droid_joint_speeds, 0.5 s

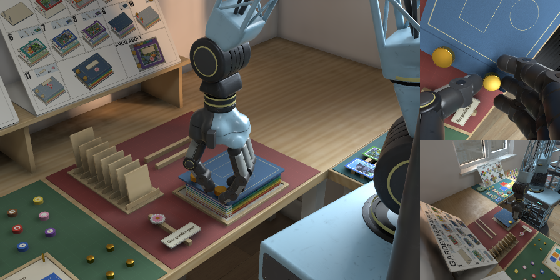R joints -28 11 -12 143 5 27 156, 422 108 72, 0 0 -100, -82 -57 0, 24, tips 0 -22 175, 30 17 177, 0 25 179, -30 17 176. Torso joints 360. Camera -335 735 747, 68 -54 -50, -62 -78 0

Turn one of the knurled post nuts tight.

[0.26, -0.01, 0.29, 0.01, -0.14, -0.01, -1.52, 0.76, 0.000, -0.016, 0.000, 0.000, 0.021, 0.002, 0.000, 0.007, -0.002, 0.000, 0.020, 0.002, 0.000]
